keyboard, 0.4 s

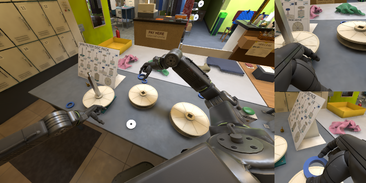R 29 336 455, -53 82 -21, -36 0 93, 30, tips 13 9 105, 13 64 105, 5 38 52, -9 36 47, -18 35 43. L -184 454 252, 57 82 6, 10 0 -99, 50, tips 13 4 105, 13 -82 105, 5 -36 62, -8 -33 55, -18 -33 50. Base. Head -21 46. Camera 540, 0 72 69, 100 0 0

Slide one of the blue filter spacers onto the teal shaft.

R> a88 r34 s12 q6 x15 L> x1
